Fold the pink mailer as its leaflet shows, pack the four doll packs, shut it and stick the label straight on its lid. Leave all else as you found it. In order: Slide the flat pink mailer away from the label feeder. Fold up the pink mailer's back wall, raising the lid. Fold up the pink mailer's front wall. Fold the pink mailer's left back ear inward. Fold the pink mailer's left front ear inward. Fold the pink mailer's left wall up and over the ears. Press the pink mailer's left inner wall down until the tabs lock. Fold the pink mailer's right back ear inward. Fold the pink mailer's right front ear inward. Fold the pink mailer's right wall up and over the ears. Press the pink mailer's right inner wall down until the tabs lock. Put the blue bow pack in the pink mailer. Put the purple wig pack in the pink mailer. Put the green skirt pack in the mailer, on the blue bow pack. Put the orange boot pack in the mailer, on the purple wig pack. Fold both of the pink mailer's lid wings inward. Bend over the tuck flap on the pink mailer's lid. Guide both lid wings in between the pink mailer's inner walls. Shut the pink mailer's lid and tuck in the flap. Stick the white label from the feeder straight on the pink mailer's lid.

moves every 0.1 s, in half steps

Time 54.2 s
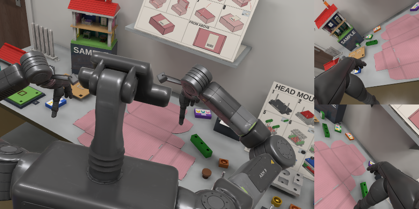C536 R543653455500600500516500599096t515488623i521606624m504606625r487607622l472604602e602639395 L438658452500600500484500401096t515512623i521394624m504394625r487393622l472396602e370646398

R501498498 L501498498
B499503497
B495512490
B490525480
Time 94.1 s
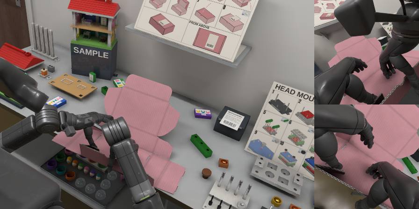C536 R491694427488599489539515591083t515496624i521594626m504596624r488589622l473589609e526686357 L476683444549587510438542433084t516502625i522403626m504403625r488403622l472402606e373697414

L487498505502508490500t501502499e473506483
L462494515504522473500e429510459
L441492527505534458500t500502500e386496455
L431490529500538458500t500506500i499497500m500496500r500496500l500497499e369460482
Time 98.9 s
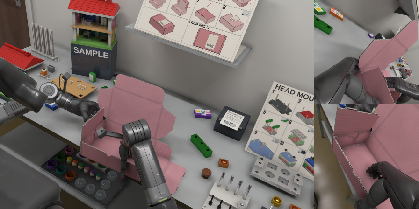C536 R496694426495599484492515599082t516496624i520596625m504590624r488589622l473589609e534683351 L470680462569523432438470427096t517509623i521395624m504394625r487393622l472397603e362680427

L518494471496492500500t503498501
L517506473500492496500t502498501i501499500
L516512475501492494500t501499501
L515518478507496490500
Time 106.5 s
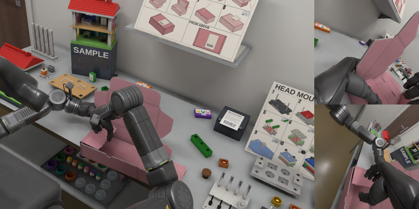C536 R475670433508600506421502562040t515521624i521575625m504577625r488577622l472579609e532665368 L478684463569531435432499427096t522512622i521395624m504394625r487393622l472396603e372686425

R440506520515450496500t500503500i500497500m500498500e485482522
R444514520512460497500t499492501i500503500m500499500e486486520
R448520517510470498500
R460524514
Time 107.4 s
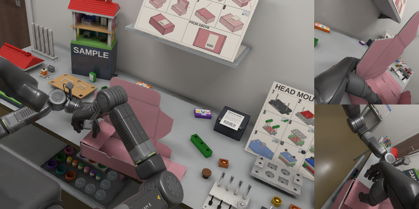C536 R462675439507599516408500539044t515517624i521576625m504576625r488577622l472579609e526665374 L478684463569531435432499427096t523512622i521395624m504394625r487393622l472396603e371686425

hold
hold
R502498496
hold
R502498496 Lt491500499
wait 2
R501516498502498501500
R503534499502496501500
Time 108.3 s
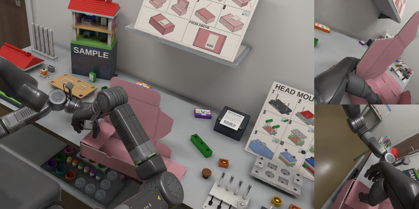C536 R462676439506598516408500539044t515517624i521576625m504576625r488577622l472579609e526665373 L478684463570531435432499427096t523511622i521395624m504394625r487393622l472396603e371686425

R504546500500496500500 Lt491499500
R504544502
R503544504
R504542502
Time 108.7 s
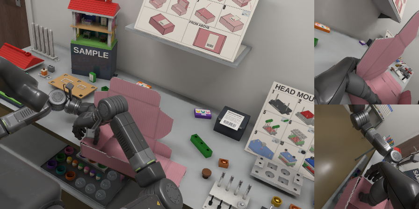C536 R462685439506598516407500537044t515517624i521576625m504576625r488577622l472579609e526670371 L478684463569531435432499427096t520511623i521395624m504394625r487393622l472396603e371686425

R505542503 Lt493500499
R506542501i500498500m500498500r500498500l500498500 Lt493501499
R506538501t501506500i500497500m500499500r500494500l500495500 Lt494501499
R504532500t501508500i500497500m500499500r500495500
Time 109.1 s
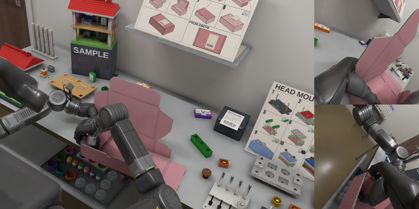C536 R463692440506598516407500537043t515517624i521575625m504575625r488575622l472577609e526673369 L479684463570531435432499427096t518511622i521395624m504394625r487393622l472396603e371686425

R503522499t501508499i500497500m500499500r500496500l500496500 Lt494500499
R502512501t501507499i500497500m500498500r500497500l500497500 L497502501
Ri500497500m500497500r500497500l500497500 L497498501
R500502500t500504500l500497500 L497494501t496500499
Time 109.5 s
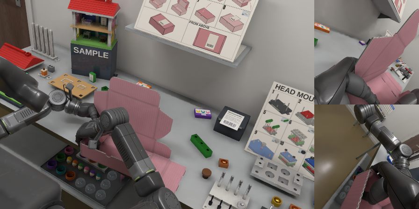C536 R464695440506598516407500537033t515525623i521571625m504574625r488571622l472572609e526675368 L478684463570531435432499427096t516510622i521395624m504394625r487393622l472396603e371686425

Rt500505500i500497500m500497500 L497494501t496500500
R499500497t500507499i500496499r500498499l500498500 Lt499501500
Rt500508499i500495499m500496500r500497499l500497500 Lt497501500
R499498497t501509498i500494499m500496499l501497500 Lt498500500
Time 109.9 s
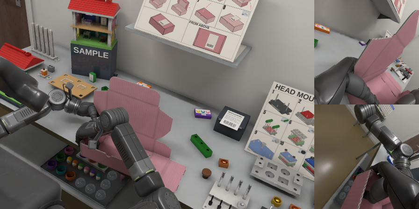C536 R463696440506598516407500537027t515528623i521569625m504571625r488570622l472570609e526675368 L478684463570531435432500427096t516510622i521395624m504394625r487393622l472396603e371686425

R498498499t501509498i500494499m500496499l501498500 Lt499500500
R496496498t501510498i500493499m500496499l501498500 Lt497499499
R496496498t501511497i500493498r500498500
R496496498t501512496i500492498m500496499 Lt499500500
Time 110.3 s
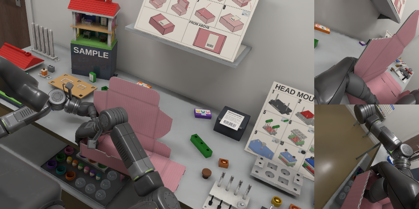C536 R463695441506598516407500537023t515530624i521567625m504568625r488568621l473568609e525675368 L478684463570531435432500427096t515509622i521395624m504394625r487393622l472396603e371686425

R498496499t501514496i500491498m500495499r500497500 Lt502500500
R498496499t501515496l500498500 Lt497498500
R498496499t501516495i499490498r500497499 Lt497498500
R496496498t501518495m500495499r500497499 Lt500499500
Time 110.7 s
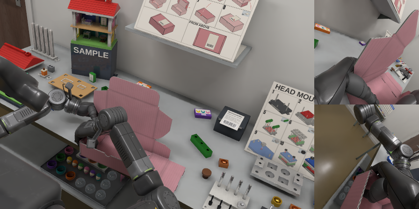C536 R462695441506598516407500537022t516530624i521567625m504567625r487567622l472567609e525675368 L478684463570531435432500427096t515509622i521395624m504394625r487393622l472396603e371686425

Rt501519494i499489497l500498500 Lt497499500
R498496499t502521493i500488496m500494498 Lt498499500
Rt502522493i500487497m500493498r501497499l500498499
R499496497t502523492i500486496l500497499
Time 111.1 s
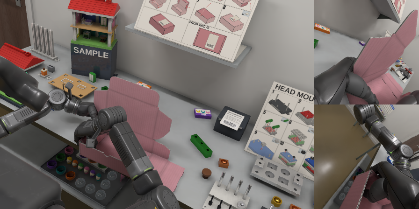C536 R462695441506598516407500537021t516531624i521566625m504567625r487567621l472566609e525674369 L478684463570531435432500427096t515508622i521395624m504394625r487393622l472396603e371686425

R499494497
Rt502524490i500484495m501492497 Lt502500500
Rt502524490m501492497r500497500l501498500 Lt499500500
Rt502525490i499484495l501498500 Lt498500500
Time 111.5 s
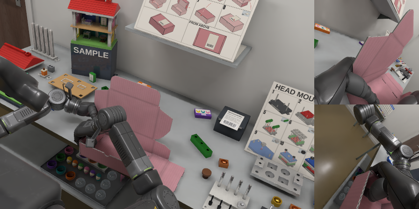C536 R461695441506599516407500537014t516535623i522564625m504564624r488565621l472564609e525674369 L478684463570531435432500427096t517508623i521395624m504394625r487393622l472396603e371686425

Lt496500500
Rt502523490i499485495m500492498r500496499 Lt496501500
Rt502523489i499484494m500492497r500496499l500499500 Lt495501499
Rt502523489i499483494m500491497 Lt494501499
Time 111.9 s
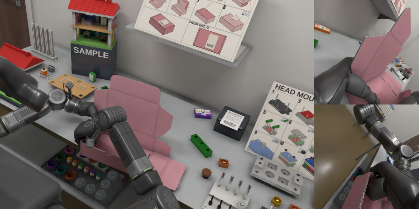C536 R461695441506598516407500537004t516541621i521559624m504561624r488562621l473563609e525674369 L478683463570531435432500427096t518508623i521395624m504394625r487393622l472396603e371686425

R501496498t503523489m500492497l500499500
Rt503524488i500484494m500491497l500499500 Lt496502499
Rt503526488i500483494r500498499
Rt503526487l500499500 Lt500503499
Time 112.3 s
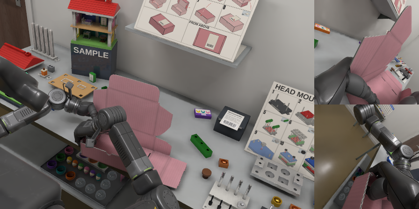C536 R461695441506598516407500537004t515541622i521559625m504560624r488561621l472562609e525674369 L478683463570531435432499427096t517508623i521395624m504394625r487393622l472396603e371686425

hold
Rt503524489i499484494m500491497r500498500
R501498498t502519492i499487495m500492497r500499500 L502504496t494502499
R501500498t501515494i499489496m500493498 L502510496t493502499
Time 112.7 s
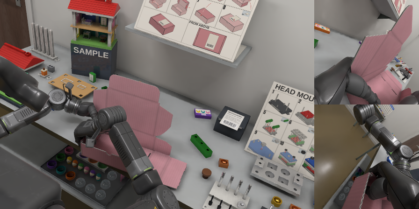C536 R461695441506598516407500537004t515540623i521558625m504560625r488561621l472562609e525674369 L478684463570531435432500427096t519509623i521395624m504394625r487393622l472396603e371686425

R501502498t501513495i499491497m501494498 L499518497
Rt501512496m501495498 L499524497
Rt501511496i500492497 L499526497
Rt501510496i500493497m500496498 L499524497t489501498e501506494
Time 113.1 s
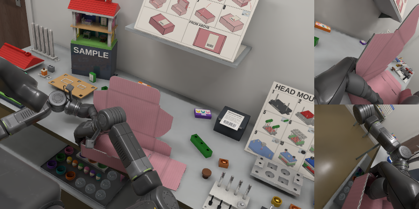C536 R461696441506598516407500537005t516539623i521558625m504559625r488561621l472562609e524675369 L478686463570531435432499426096t527511623i521395624m504394625r487393622l472396603e372686425

Ri500494498 L499522497e498504495
Rt500509497i499494498m500497499r500500501 Lt486501499
hold
Rt500508497 Lt486501500
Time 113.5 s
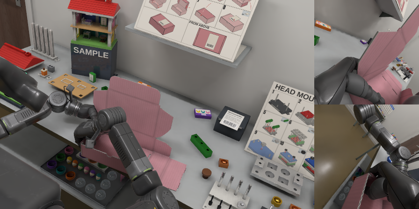C536 R461696441506598516407500537005t516538623i521558625m504559625r488561622l472562609e524675369 L478687464569531435432498427096t530512622i521395624m504394625r487393622l472396603e372686425

Rt500509497r500499500 L500512496t485499500
Rr500498499 L502486496
L503446499t484498500
L485432508
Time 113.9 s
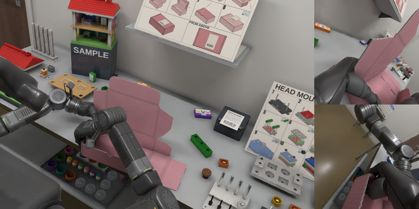C536 R461695441506598516407500537005t515538623i521558625m504559625r488560621l473562609e524675369 L478684464569532435432498427096t520510623i521395624m504394625r487393622l472396603e371685426

L456446519t493499499
L424476530t497500500
L401488537t499502501
Ri500495499r500500501 L388490544t503503501
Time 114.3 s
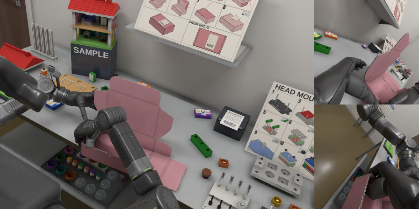C536 R461695441506598516407500537005t515538623i521558625m504559625r488560621l472562609e525674369 L463677470570531436432500427096t514511623i521395624m504394625r487393622l472396603e364681426

L384490544t501502501i500501501m500501500l500501501
R496498500 L384484534504504500500t500495501i500511501m500506500r500506500l500505503
R491498505500502500500i500494498m500496499r500498499 L383478513510508502500t499489501i500516501m500512500r500512500l500509505e436468494
R479498512500506500500 L398472491524518509500t500485501m500512500r500511500e443462499
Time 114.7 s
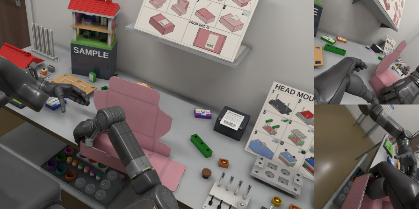C536 R460695442506598516407500538005t515538623i521558625m504559625r488560622l473562609e524674369 L440674476567535435430502429086t515506624i521408625m504402625r487402622l472403606e353677425

R467498518500510500500 L420470473542530518500i500504500m500511500r500511500l501507503e459456507
R460498523500512500500 L452474466556540522500i500502500m500505500r500504500l500502501e485458517
R457498526500512500500 L476478466564546524500t500498499m500504500r500504500l500503501
R458498527502512501500 L491486472566548525500t500502498i500501500m500501500r500502500
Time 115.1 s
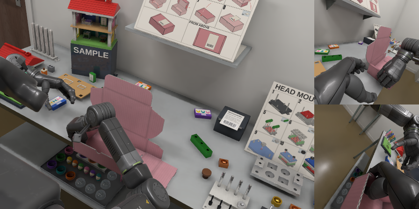C536 R452696447508599515411500545005t515538624i521558625m504558625r488559621l473562609e518674373 L430671470543567439413513453071t515496625i521411625m504410625r488409622l472408608e348669427

R462496524502510501500 L498486477568548525500t500501500i500503500m500503500
R472496518503508499500 L500488480566546525500t500499500i501500500m500501500
R480496510 L503488484566546525500i500499500
R488498506500504500500 L502492486566546525500i500499500l500501500
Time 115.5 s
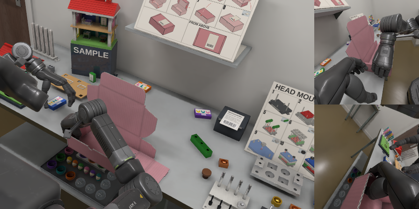C536 R447695450509598516413500549005t516538624i521558625m504558625r488559621l473562609e513673377 L429671468518591462402512483070t515496625i521411625m504411625r488410622l472409608e351663432

L502492486568546525500
L502494487550536520500
L502496492526520510500l501501501
L502498496507506503500
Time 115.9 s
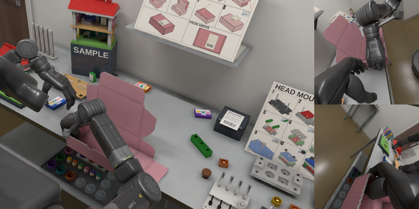C536 R447695451508599515413500550005t515538624i521558625m504558625r488559621l473562609e512672377 L428670468499600493400500510070t515496625i521411625m504411625r488410622l472410608e353659435

hold
Ll500498500
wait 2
L503496495
hold
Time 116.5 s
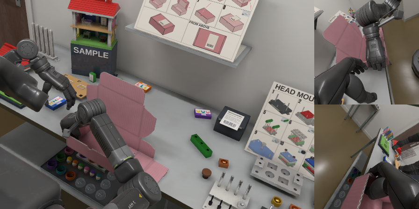C536 R447695451508599515413500550005t515538624i521558625m504558625r488559621l473562609e512672377 L428670468499600493400500510070t515496625i521411625m504411625r488410622l473410609e353659435

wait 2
Rt500507498i500496499m500498499
Rt500502500i500499500m500499500
Rt500499500i500501500m500501500r500501500l500501500
Rt500499500i500501500m500502500r500502500l500502500
Rt500498500i500502500m500502500r500503500l500503500
Rt500498500i500503500m500503500r500503500l500503500
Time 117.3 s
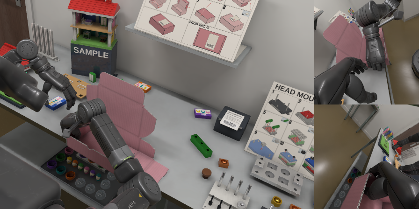C536 R447695451508599515413500550009t516535624i521560625m504560625r488561621l473563609e512672377 L429670468499600493400500510070t515496625i521411625m504411625r488410622l473410609e353659435

Rt500493500i500506500m500506500r500506500l500506500
Rt500490500i500508500m500508500r500508500l500507500
Ri500507500m500507500l500506500
hold
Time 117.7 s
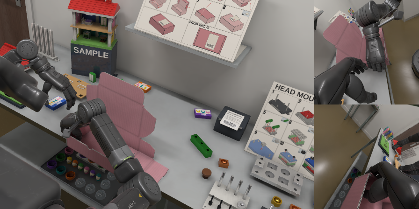C536 R447695451508599515413500550023t515528624i521566625m504566625r488567621l473570609e512672377 L429670468499600493400500510070t515496625i521411625m504411625r488410622l473410609e353659435

Rr500501501
hold
R502496496
R502488496t500499500
R501476498
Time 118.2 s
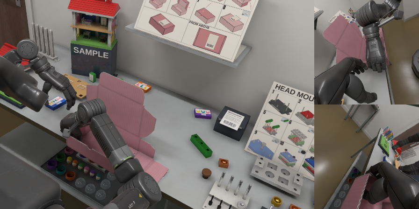C536 R447695451508599515413500550029t515525624i521569625m504569625r488569622l473572609e512672377 L429670468499600493400500510070t515496625i521411625m504411625r488410622l473410609e353659435

R501456498e507468514
R499436497e517446521
R502418496e515438525
R504416495t500496500i500504500m500504500r500504500l500504500
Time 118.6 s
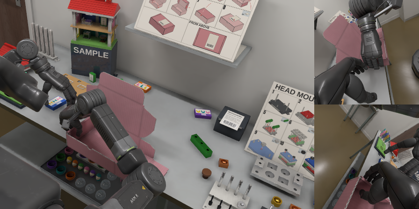C536 R447684451509598515413500550029t515524624i521569625m504569625r488569622l473572609e514664381 L429670468499600493400500510070t515496625i521411625m504411625r488410622l473410609e353659435

R514436489t500491500i500510500m500509500r500510500l500509500
R527462480499502502500t500486500i500515500m500514500r500515500l500512500
R549484470498506504500t500483500i500517500m500517500r500517500l500514500
R567490461497510505500t500481500i500518500m500518500r500517500l500514498
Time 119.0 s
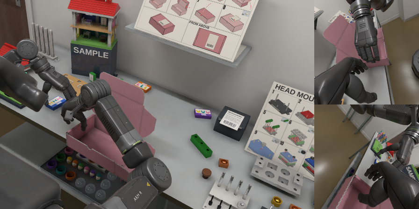C536 R452675448508599515414499551056t515512624i521583625m504583625r488584622l473584609e519661380 L428670468499600493400500510070t515496625i521411625m504411625r488410622l473410609e353659435

R593498449495516506500t500485500i500513500m500514500r500514499l500511498
R611502440494520508500r500508499l500507498 L505498494500502500500
R625508433493524510500 L526500482503514499500
R628510430490526511500r500501500l500503499 L557502465503528499500
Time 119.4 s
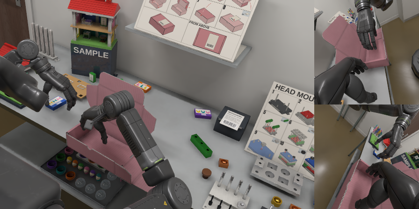C536 R471676437504599511421496561084t515497624i521596626m504596625r487597621l473596607e534666367 L430670467499600493401500512070t515496625i521411625m504411625r488410622l473410609e354660435

R628514430490530513500 L589506447503532499500
R628512435489536515500 L611510435502528501500
R625512442487542518500 L621514427502524501500
R623506450484548519500 L621514427503522499500
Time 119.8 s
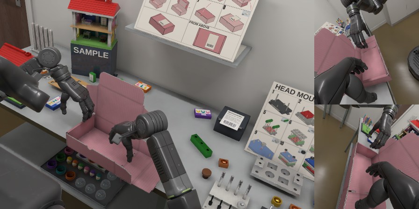C536 R496679425495600504438494578085t515497624i521596626m504597625r487598621l472598606e547670347 L450673456498600495405500532070t515496625i521411625m504411625r488410622l473410609e369663439

R626502467483552521500 L610516437501522498500
R629494486485550522500 L590516454501520498500
R626492505487544518500 L557524483501518498500
R614492516489534515500 L526536501501516498500
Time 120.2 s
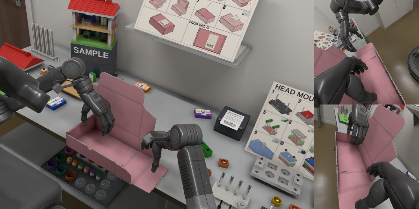C536 R517679420483598498464496593085t515497624i521596626m504597625r487598621l472598606e554669333 L467676447498600496410500543070t515496625i521411625m504411625r488410622l473410609e385665440

R589500527491526509500 L499562515501514498500
R555512533495518506500 L490580517501510498500e484526488
R517528539496512503500 L488580512
R488540543499508502500 L493564506
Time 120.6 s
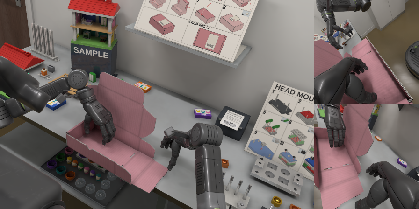C536 R533681427475597496481499598085t515497624i521596626m504597625r487598621l472598606e554667335 L468690450498600497414500551070t515496625i521411625m504411625r488410622l473410609e384669438

R464546543499506502500 L496544503
R456542537 L497532501
R467526522 L498514499
hold
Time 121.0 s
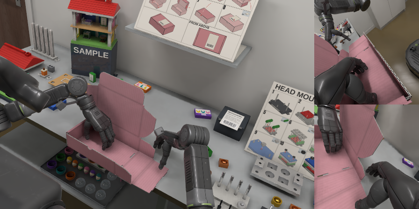C536 R526689434474596496484500599085t515497624i521596626m504597625r487598621l472598606e550671340 L468696450499600497414501551069t515496625i521411625m504412625r488410622l473410609e383671436

L496510498501500503500m500499501
hold
Lm500498501
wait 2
R496496500
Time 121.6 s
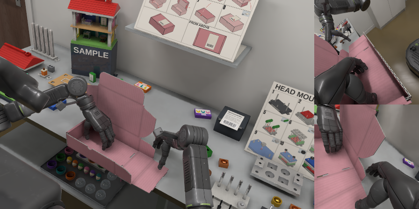C536 R526689434474596496484500599085t515497624i521596626m504597625r487598621l472598606e550671340 L468696450499600498414500551070t515496625i521411625m504412624r488410622l473410609e383672436

Lm500497502
hold
hold
R490498480 Lt499500499
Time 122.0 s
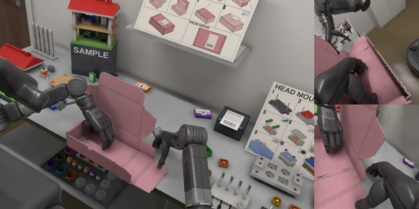C536 R526689434474597496484500599085t515497624i521596626m504597625r487598621l472598606e550671341 L468696450500600498414501551069t515496625i521411625m504411625r488410622l473410609e383672436

R480496462
R466496451e513504459
R455494454
R444496464 Lt500500501m499496502
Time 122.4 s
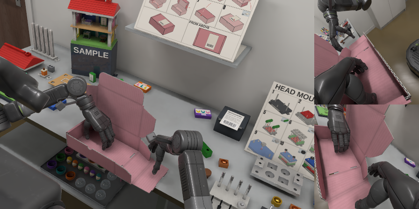C536 R520689426474597496484499599085t515497624i521597625m504597625r487598621l472598606e551672334 L468696450500600497414501551069t515496624i521411625m504411625r488410622l473410609e382672436

R436496476500502500500
R430496493500508500500i500499500
R428496508500514500500 L498510499t501500500
R433498524501516498500
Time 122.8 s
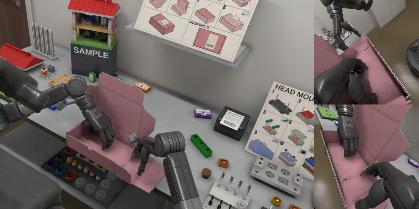C536 R508688424474597498489500599085t515497624i520597625m504597625r487598621l472598606e549675335 L468696450500600497414501551069t514495625i521411625m504412625r488410622l473410609e383672436

R443498532504518497500 Lm499495501
R452500537510528494500i501500500
R459500536515538487500
R464500534516542485500 Lm499495501
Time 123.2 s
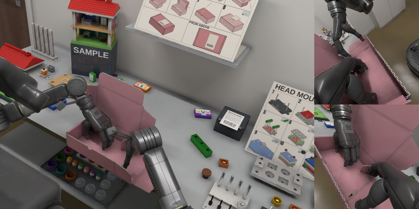C536 R498689431479598507507494600084t515497624i521596625m504595625r487598621l472598606e544678343 L468696450500600497414501551069t515495624i521411625m504411625r488410622l473410609e383672436

R473498529513536486500
R501498503501500498500m501503500 Lt500501500
R529498472489462510500 Lm499495501
R554496451483450516500 L499510497m499495501
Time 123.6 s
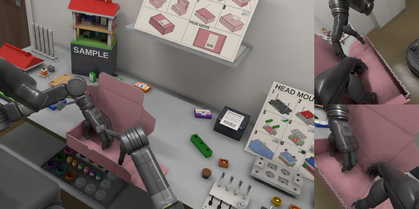C536 R496689434484598512516491598084t515497624i521596625m504596626r487598621l473598606e543678345 L467696450500600497414501551069t515495624i521411625m504411625r488410622l473410609e383671436

R558494448490460517500
R558490452512476512500
R555488455538488509500m499500500
R538486447555496506500m499499500
